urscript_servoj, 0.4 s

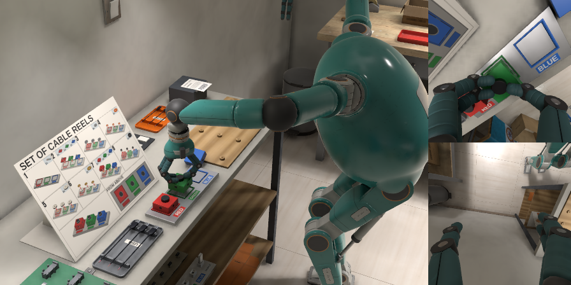R joints -61 99 115 97 110 -115 -75, 334 -508 275, 0 0 -100, 0 100 0, 126, tips 0 -75 146, 12 74 147, -12 74 147. L joints 117 97 -100 91 -75 76 -131, 506 470 56, 1 0 -100, -84 -54 -1, 16, tips 0 19 128, 12 -15 131, -12 -15 130. Torso joints 375. Base. Camera 58 1808 1058, 21 -82 -53, -97 -25 0
servoj([-1.0602, 1.7214, 2.0112, 1.6935, 1.9216, -2.0092, -1.3161]) # right
rq_move(0) # right
set_thumb([0.000, -0.075, 0.146]) # right
set_index([0.012, 0.074, 0.147]) # right
set_middle([-0.012, 0.074, 0.147]) # right
servoj([2.0466, 1.6956, -1.7414, 1.5892, -1.3149, 1.3292, -2.2861]) # left
rq_move(222) # left
set_thumb([0.000, 0.019, 0.128]) # left
set_index([0.012, -0.015, 0.131]) # left
set_middle([-0.012, -0.015, 0.130]) # left
set_torso([0.375])
set_base([0.000, 0.000, 0.0000])

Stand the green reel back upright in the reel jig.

servoj([2.0209, 1.6891, -1.7466, 1.5982, -1.3218, 1.2957, -2.2849]) # left
rq_move(252) # left
set_thumb([0.000, 0.012, 0.126]) # left
set_index([0.012, -0.008, 0.127]) # left
set_middle([-0.012, -0.010, 0.128]) # left
set_base([0.000, 0.000, -0.0001])
